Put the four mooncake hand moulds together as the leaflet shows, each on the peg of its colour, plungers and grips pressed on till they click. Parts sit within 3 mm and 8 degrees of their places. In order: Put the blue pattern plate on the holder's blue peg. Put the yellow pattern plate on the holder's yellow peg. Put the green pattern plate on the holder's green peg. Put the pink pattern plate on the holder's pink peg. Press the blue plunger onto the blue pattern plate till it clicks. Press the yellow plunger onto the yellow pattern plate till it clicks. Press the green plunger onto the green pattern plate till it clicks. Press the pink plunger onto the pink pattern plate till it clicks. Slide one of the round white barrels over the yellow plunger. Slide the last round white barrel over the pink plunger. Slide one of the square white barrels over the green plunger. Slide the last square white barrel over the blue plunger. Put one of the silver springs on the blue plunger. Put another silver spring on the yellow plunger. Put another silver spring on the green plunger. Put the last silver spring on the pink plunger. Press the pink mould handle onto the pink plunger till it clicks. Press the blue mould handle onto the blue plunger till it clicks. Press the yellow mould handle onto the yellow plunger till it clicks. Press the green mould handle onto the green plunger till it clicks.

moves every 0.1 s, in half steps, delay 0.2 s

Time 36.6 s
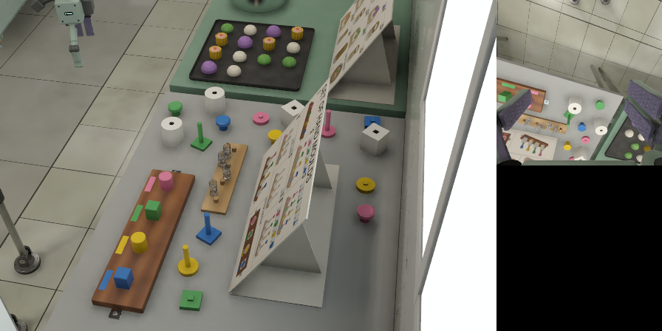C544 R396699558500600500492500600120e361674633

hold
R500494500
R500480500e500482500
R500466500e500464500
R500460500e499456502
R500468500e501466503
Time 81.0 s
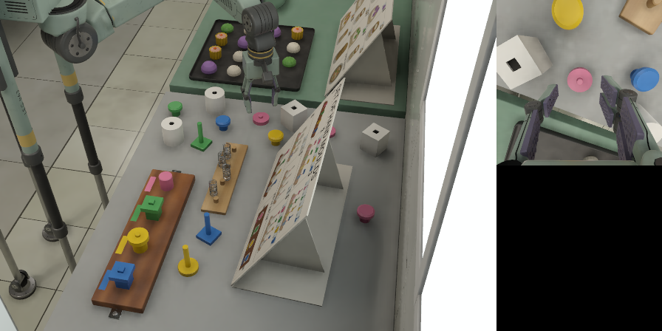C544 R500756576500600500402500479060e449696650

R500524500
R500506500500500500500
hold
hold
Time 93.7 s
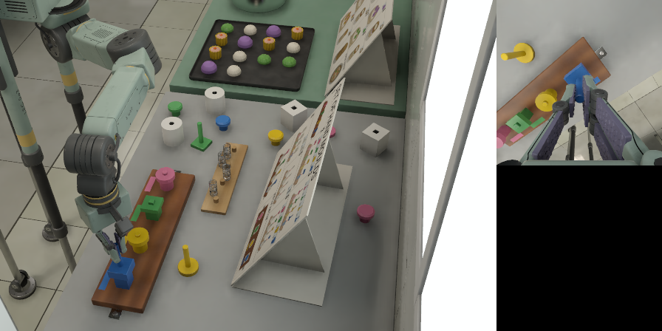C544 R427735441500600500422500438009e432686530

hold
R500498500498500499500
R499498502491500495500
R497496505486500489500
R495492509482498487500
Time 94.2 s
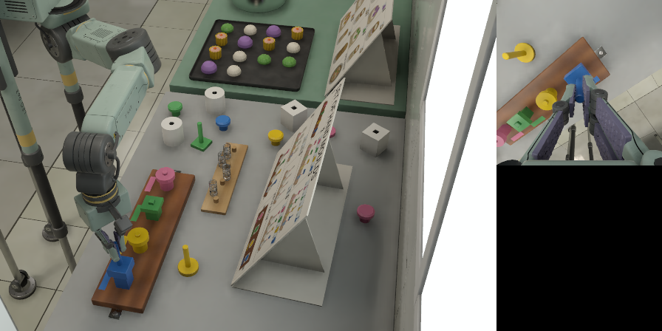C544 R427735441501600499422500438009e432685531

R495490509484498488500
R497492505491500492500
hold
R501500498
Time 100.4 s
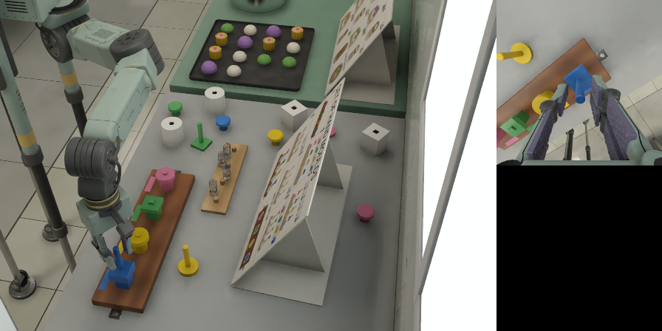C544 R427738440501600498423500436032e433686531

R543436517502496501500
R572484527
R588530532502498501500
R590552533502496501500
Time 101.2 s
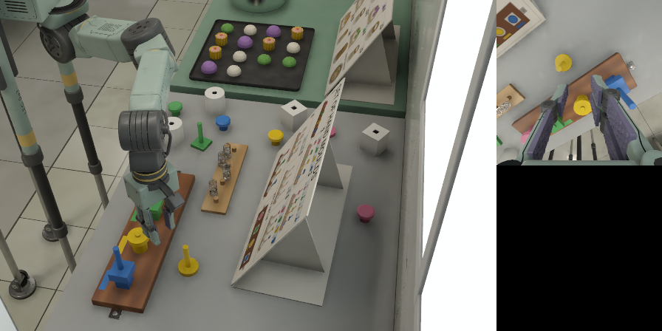C544 R450732450500600500425500433032e440685539

R513528506
R504510500
hold
R498500499
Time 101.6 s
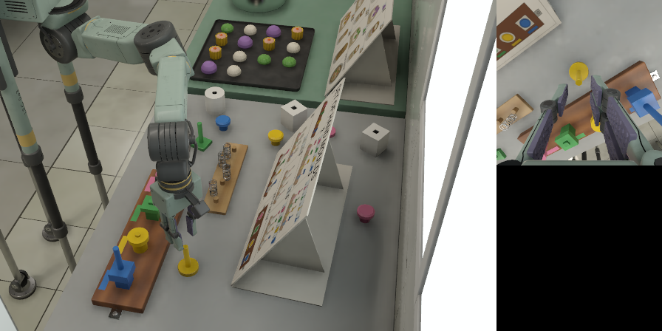C544 R458740453500600500426500433032e445689542

hold
R500510500
R500526500
R500542500
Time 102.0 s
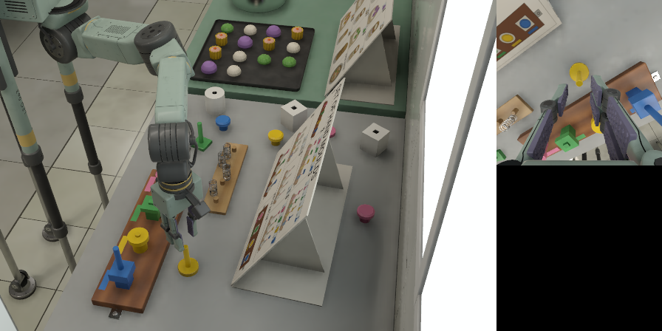C544 R458741453500600500426500433032e445689542

R500548500
R500544500
R501536503
R502522501
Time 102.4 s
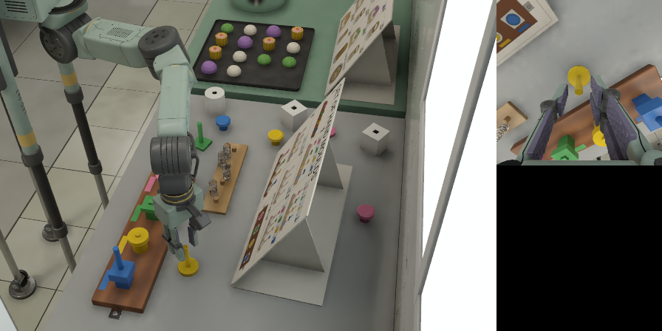C544 R458749453500600500426500433032e446692542

R500508500
hold
hold
R500500500
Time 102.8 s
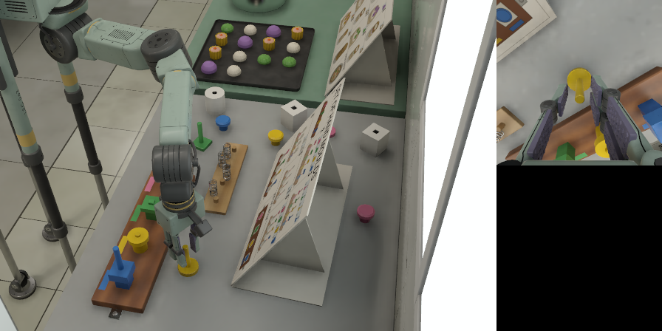C544 R458753453500600500426500433032e447694543

R500500500502500501468
hold
R500500500500500500500
hold
hold
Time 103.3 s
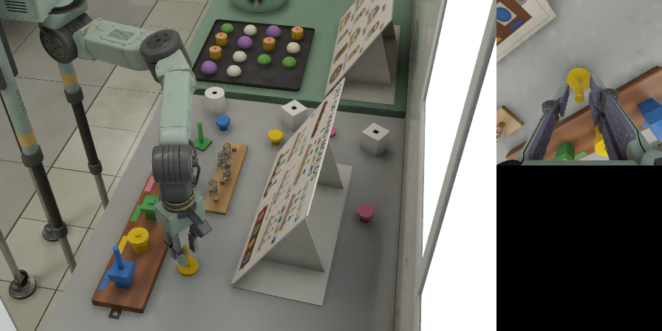C544 R458753453500600500426500433025e447695542

hold
hold
hold
R500486500500502500500
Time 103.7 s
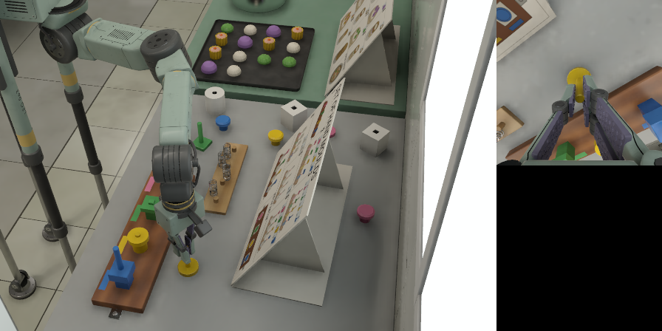C544 R458753453500600500426500433010e447694542

R500460500500506500500
R488434504500514500500
R468418514500522500500
R446422523500528500500
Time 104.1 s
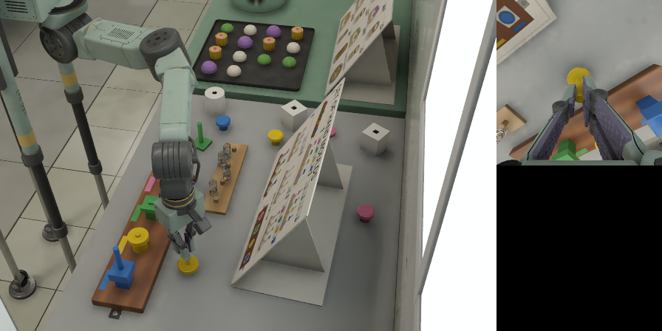C544 R458750453500600500425500434009e447693542

R425440532500532500500
R414462534500530500500
R411476535502528501500
R427492531502522501500
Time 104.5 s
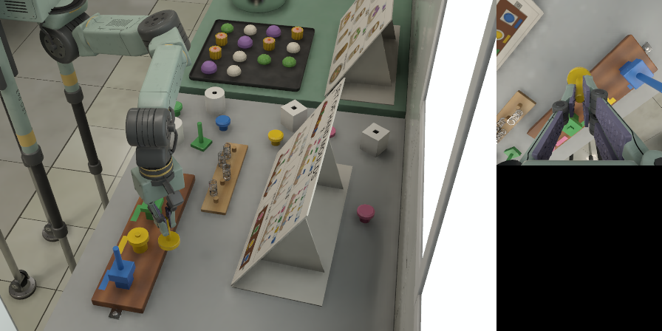C544 R448734457501600499413500450009e447684548

R456510518501514503500
R481516507
R495510501
hold
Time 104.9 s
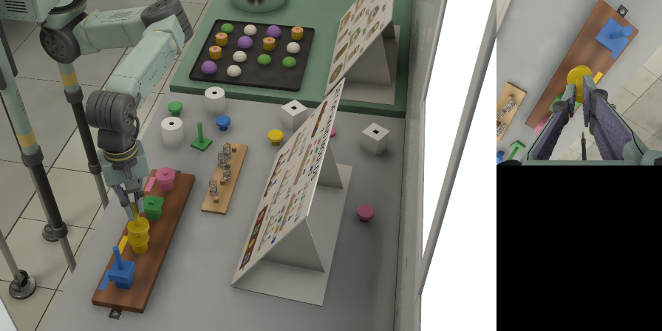C544 R433732463501600499406500465009e449680552

hold
hold
R500510500502500501500
R502518501
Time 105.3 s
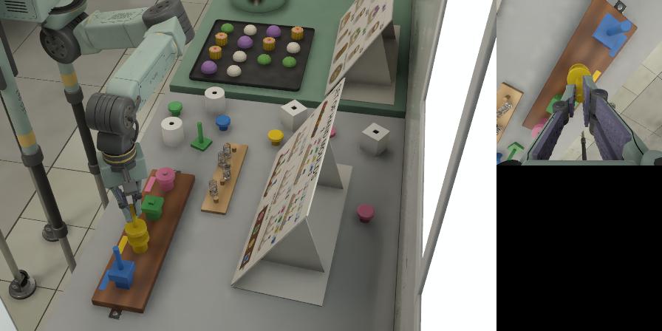C544 R432733464500600499406499466009e449681552

R502520501
R502516501
R500516500
R500518500
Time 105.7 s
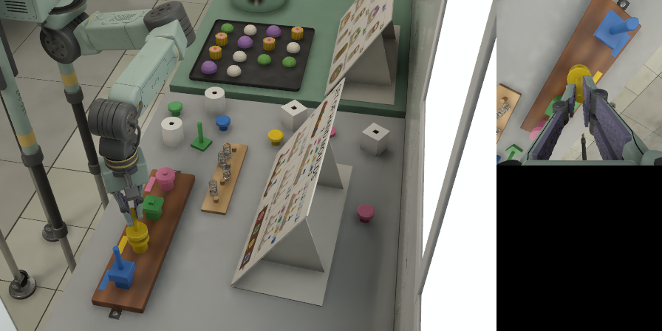C544 R432736464499600500406499466009e450682552

R500520500
R501526498
R501526498
hold
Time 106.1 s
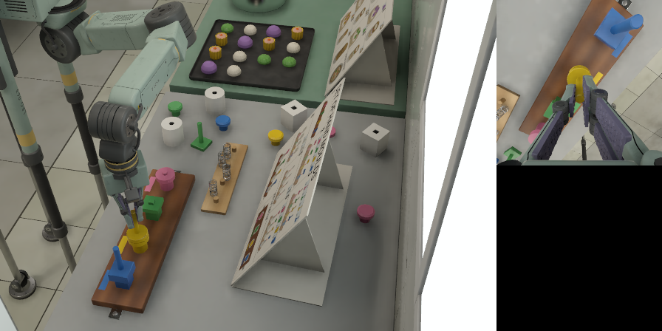C544 R432738464500600499406500466009e450683552

R500514500
R500506500
R500498500
R500492500
R500490500
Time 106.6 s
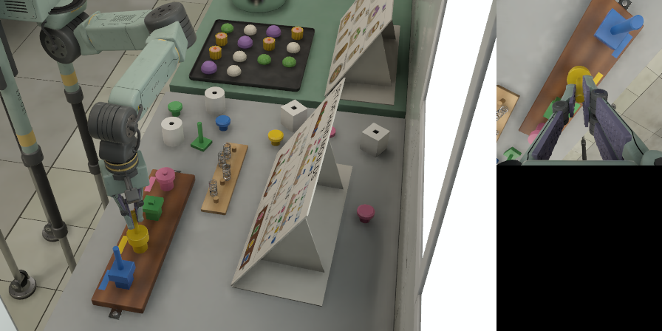C544 R432738464500600500406499466009e450683552

hold
hold
hold
R500506500
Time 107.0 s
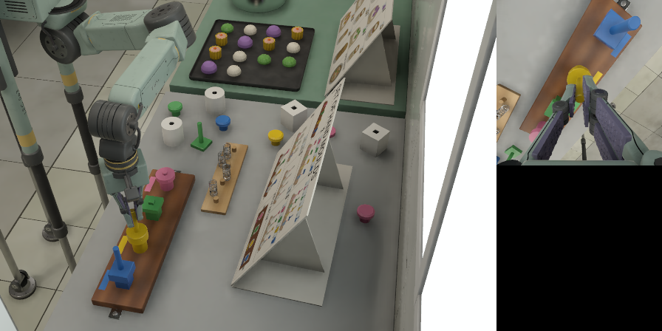C544 R432737464499600500406499466009e450683552

R500510500
hold
hold
R500502500
hold
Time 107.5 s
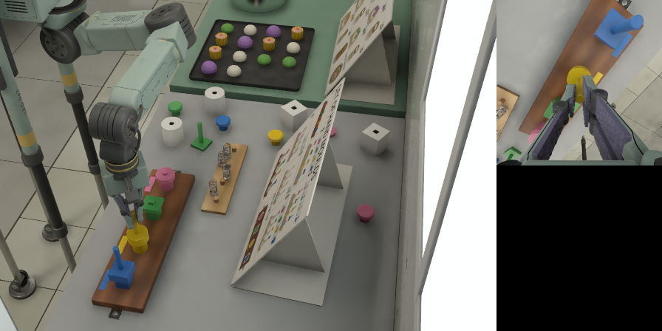C544 R432738464499600500406499466009e450683552

R500502500500500500523
hold
hold
hold
hold
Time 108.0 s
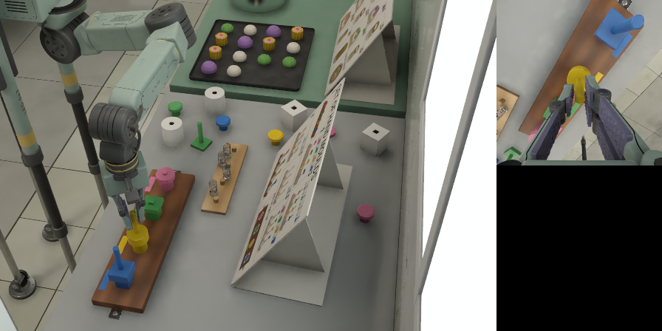C544 R432738464499600500406499466019e450683552

hold
R500496500
R500474500
R502448501
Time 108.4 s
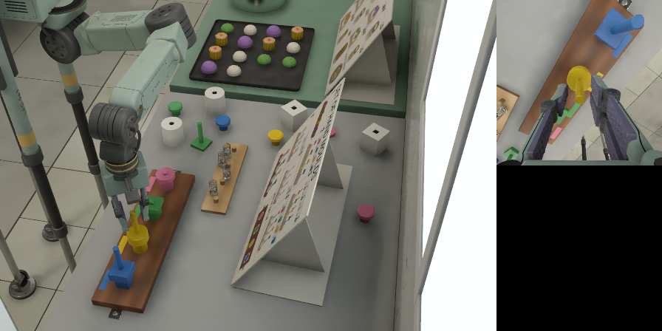C544 R432738464499600500406499466032e450683552

R505426515
R510418534
R521438562
R528466585
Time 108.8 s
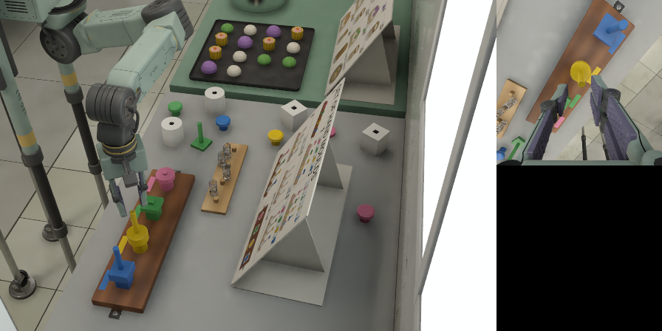C544 R433726466499600500406499466032e449679553

R531496596e537498590
R532512601e545528591
R532522601e543536591
R533526600e532526594
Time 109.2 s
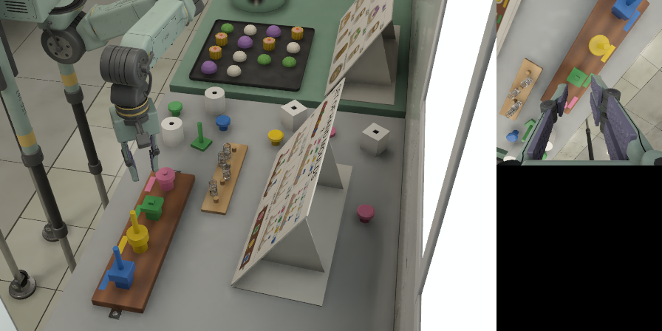C544 R439720484500600499406500466032e454674569

R533528600e521520600
R531526599e515520598
R531526599
R532526597
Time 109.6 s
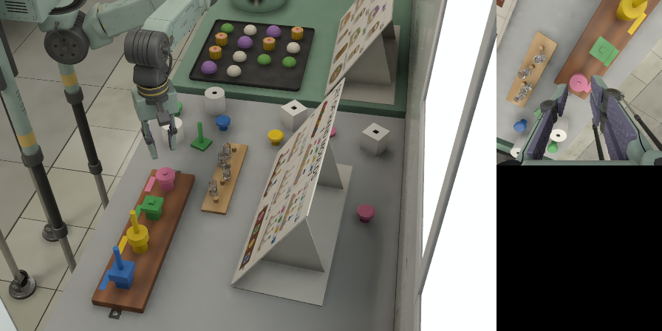C544 R446725505500600499406499466032e461680591

R533528600e489510603
R531526599
R531526599503500499500
R532526597
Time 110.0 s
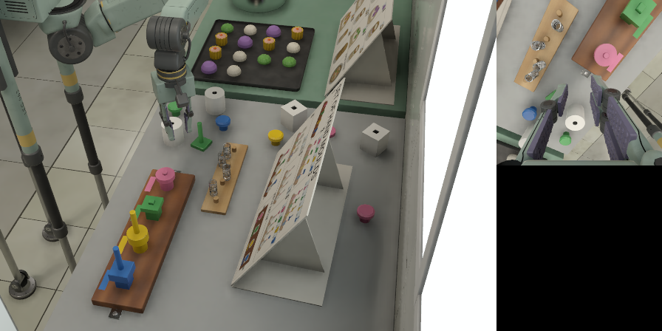C544 R453731527500600499406499466032e461684613

R529526590
R524524580
R516524552
R508526526
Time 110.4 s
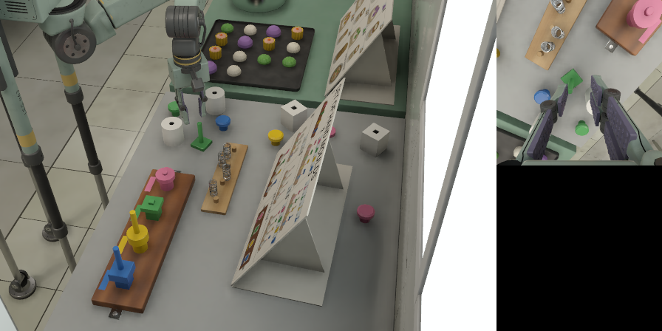C544 R459736547500600500406500466032e456689634

R503518507
hold
R500498500
hold
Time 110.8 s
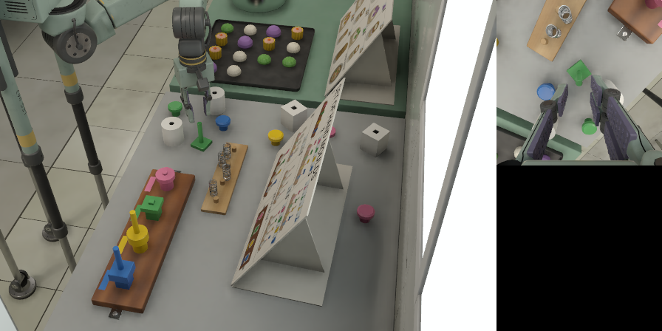C544 R461741552500600500406500466032e454693641

hold
hold
R500518500
R500536500
R500548500
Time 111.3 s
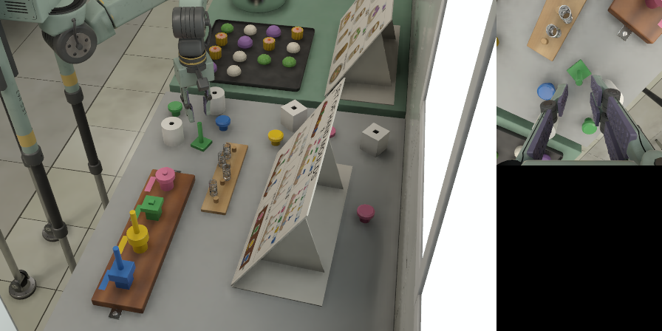C544 R461740552500600500406500466032e454692641

R500548500
R500538500
R500528500
R500514500
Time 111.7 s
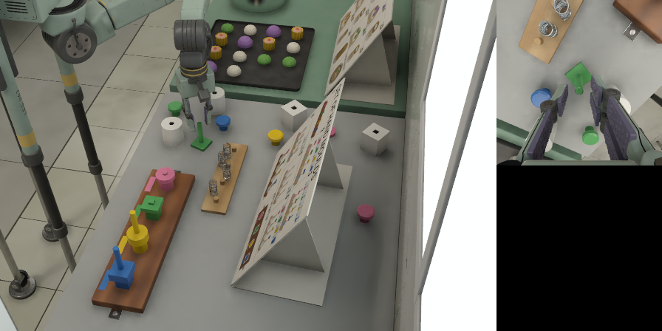C544 R461749552500600501406500466032e454697642

hold
hold
R500500500500502500468
hold
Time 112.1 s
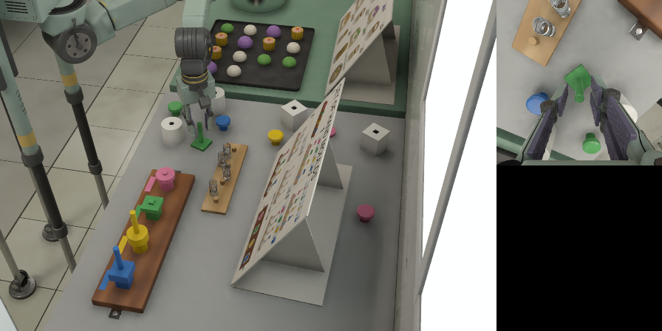C544 R461753552500600500406500466032e454698642

hold
hold
hold
hold
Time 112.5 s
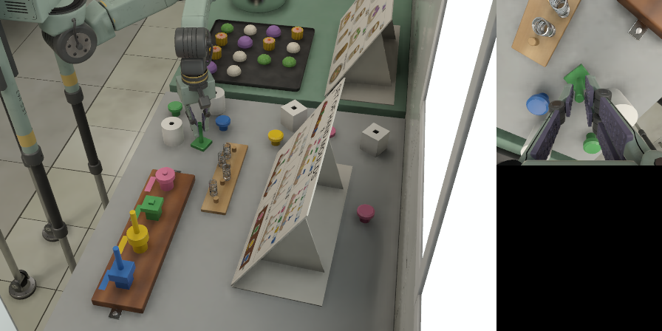C544 R461753552500600500406500467012e455698642

hold
hold
R500496500
R499472497500498500500
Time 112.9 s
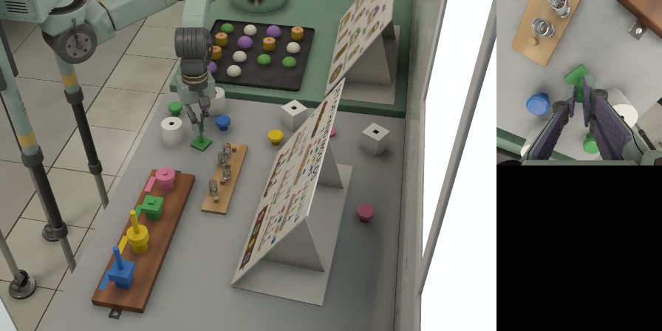C544 R461753552500600500406500467009e455698642

R496446491500494500500
R489428468500490500500
R480428441500488500500
R469442416500488500500
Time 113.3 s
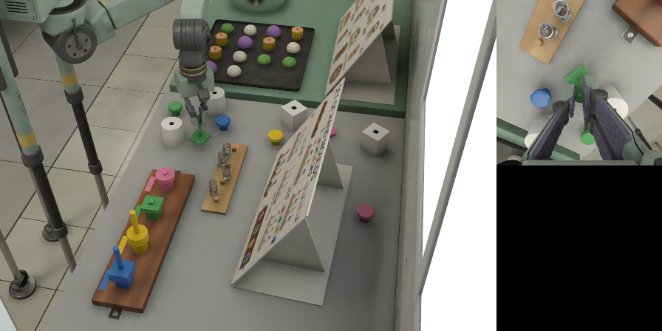C544 R460745551500600500407500464009e454695641

R465462404500486500500e526464403
R463476398500486500500e524472395
R463486396500486500500
R463490396498486499500
